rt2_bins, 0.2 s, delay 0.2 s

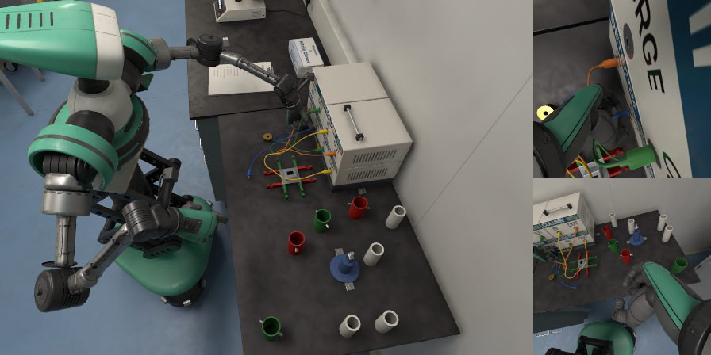R 390 -272 269, -11 67 -73, 94 -16 -30, 14, tips 17 27 106, 17 67 108, 7 44 74, -10 40 66, -21 40 59. L 671 215 61, 64 -54 -56, 18 -60 78, 0, tips 17 -37 106, 18 -58 108, 7 -45 62, -10 -44 56, -22 -42 51. Base. Camera 585 -685 1016, -6 58 -82, 100 9 -1

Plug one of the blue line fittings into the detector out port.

0 128 128 128 128 128 128 219 128 128 128 128 128 128 128 128 128 128 128 128 128 128 128 131 129 129 128 128 128 255 128 128 128 128 128 128 128 128 128 128 128 128 128 128 128 128 128 128
